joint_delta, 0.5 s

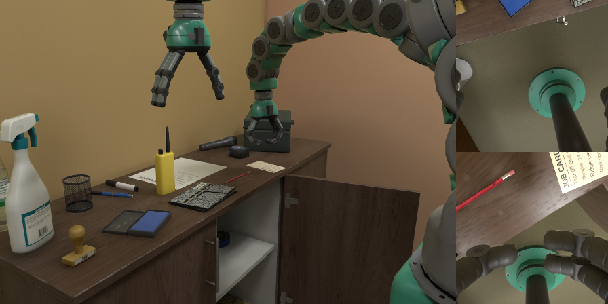R joints -4 21 9 10 -8 27 103, 752 -308 808, -8 1 -100, -39 -92 2, 21, tips 0 -21 129, 12 17 130, -12 17 130. L joints -6 9 0 19 0 26 86, 609 161 1026, 0 0 -100, -17 -99 0, 126, tips 0 75 145, 12 -74 147, -12 -74 147. Camera 26 721 1128, 63 -73 -26, -76 -65 0

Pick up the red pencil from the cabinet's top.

R390534565453500515917499t500502500i500500500m500500500
